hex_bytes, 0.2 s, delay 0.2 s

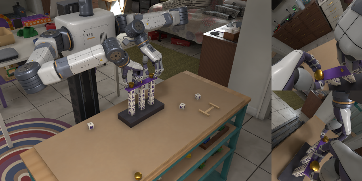R -28 548 932, 0 100 0, 69 0 72, 29, tips 15 24 124, 24 69 125, 7 68 126, -10 40 66, -21 39 59. L 68 547 1016, -1 100 0, -83 -1 55, 29, tips 15 -25 124, 24 -68 126, 7 -69 125, -10 -40 66, -21 -39 59. Base. Camera 1564, -1 53 85, 100 1 0

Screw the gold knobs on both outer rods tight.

8008008007FC8057EDCF38017F88018007D880080081E80180080080080080080080080080080880D7EEC7C8008138018017FA808800827800800800800800800800800800800
